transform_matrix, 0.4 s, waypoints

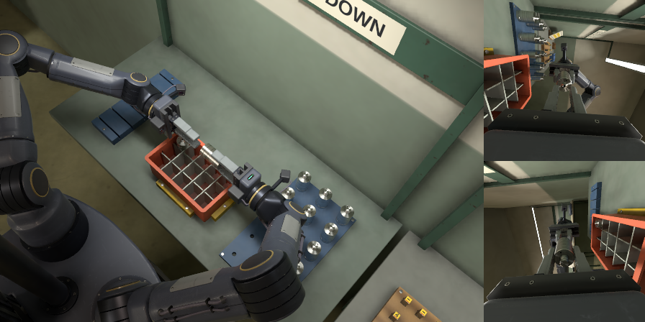R 437 -69 199, 0 100 0, 0 0 -100, 35. L 438 13 200, 0 -100 0, 0 0 100, 21. Base. Camera 79 -458 1138, 37 32 -87, 69 -72 3
right matrix: 1.000 0.001 -0.003 0.437 0.003 0.001 1.000 -0.069 0.001 -1.000 0.001 0.199; gripper: 0.035
left matrix: 1.000 0.001 0.000 0.438 0.000 0.001 -1.000 0.013 -0.001 1.000 0.001 0.200; gripper: 0.021
base: 0.000 0.000 0.000

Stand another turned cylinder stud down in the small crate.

right matrix: 1.000 0.001 -0.004 0.437 0.004 0.002 1.000 -0.069 0.001 -1.000 0.001 0.199; gripper: 0.025
left matrix: 1.000 0.001 0.000 0.438 0.000 0.000 -1.000 -0.011 -0.001 1.000 0.000 0.200
